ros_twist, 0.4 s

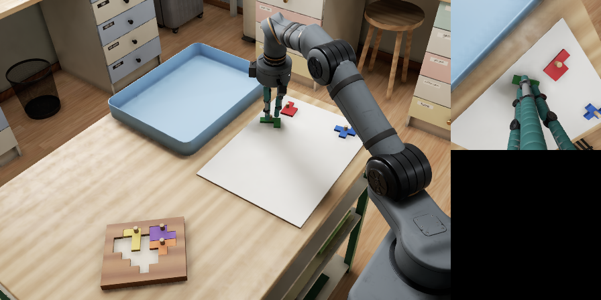R 651 -302 43, 6 -3 -100, 3 -100 3, 22. Camera 24 652 957, 48 -55 -68, -78 -62 -5

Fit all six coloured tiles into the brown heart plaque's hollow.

twist: {linear: {x: 0.001, y: 0.000, z: -0.018}, angular: {x: 0.00, y: 0.00, z: 0.00}}
gripper: {position: 0.021}
